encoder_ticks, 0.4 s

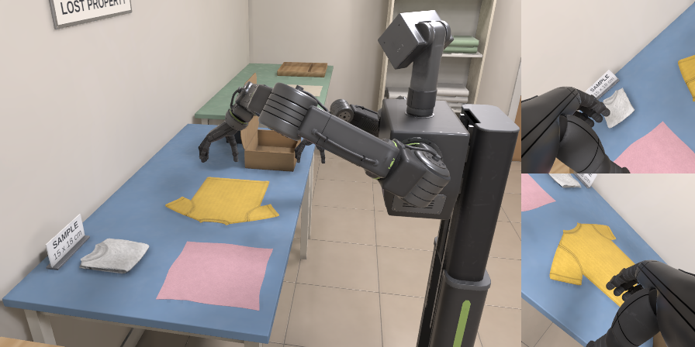R joints -39 50 46 144 58 -80 20, 330 -371 190, 0 0 -100, 100 0 0, 74, tips 13 -4 104, 18 82 105, 3 83 105, -10 83 102, -24 83 88. L joints 120 11 -111 90 82 -68 82, 563 -33 328, 0 0 -100, -100 0 0, 74, tips 13 4 104, 18 -82 105, 3 -83 105, -10 -83 102, -24 -83 88. Torso joints 753. Base. Camera 247 1091 821, 16 -89 -42, -98 -17 -1
1606,2613,2576,3688,2705,1143,2280,74,13,-4,104,18,82,105,3,83,105,-10,83,102,-24,83,88,3409,2175,786,3070,2984,1276,2976,74,13,4,104,18,-82,105,3,-83,105,-10,-83,102,-24,-83,88,753,0,0,2048

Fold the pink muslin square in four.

1605,2613,2576,3688,2705,1145,2280,49,13,9,105,18,72,106,3,74,105,-10,69,102,-23,71,92,3408,2177,785,3073,2981,1277,2977,48,13,-9,105,18,-72,106,3,-73,105,-10,-69,102,-23,-71,92,753,0,0,2048
